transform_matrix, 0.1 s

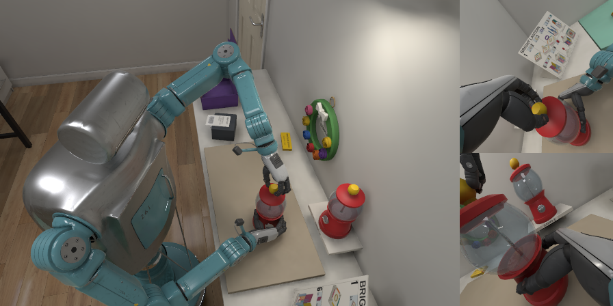R 481 170 82, -10 95 -31, 99 7 -13, 81, tips 16 0 125, 21 93 127, 4 99 126. L 477 177 249, -1 0 -100, -85 53 1, 25, tips 17 -28 124, 22 -67 125, 4 -68 125. Base. Camera 499 -402 1051, -19 64 -75, 96 29 0
right matrix: 0.101 0.990 -0.103 0.481 0.315 0.066 0.947 0.170 0.944 -0.128 -0.305 0.082; gripper: 0.081; thumb: 0.016 0.000 0.125; index: 0.021 0.093 0.127; middle: 0.004 0.099 0.126
left matrix: -0.534 -0.845 -0.006 0.477 -0.845 0.534 0.004 0.177 0.000 0.007 -1.000 0.249; gripper: 0.025; thumb: 0.017 -0.028 0.124; index: 0.022 -0.067 0.125; middle: 0.004 -0.068 0.125
base: 0.000 0.000 0.000

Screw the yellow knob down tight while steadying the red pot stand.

right matrix: 0.107 0.989 -0.105 0.481 0.317 0.066 0.946 0.170 0.942 -0.135 -0.306 0.081; gripper: 0.066; thumb: 0.016 0.023 0.125; index: 0.020 0.080 0.127; middle: 0.004 0.088 0.125
left matrix: -0.791 -0.612 -0.003 0.478 -0.612 0.791 -0.003 0.177 0.005 -0.001 -1.000 0.249; gripper: 0.010; thumb: 0.015 -0.038 0.121; index: 0.021 -0.061 0.123; middle: 0.004 -0.064 0.124
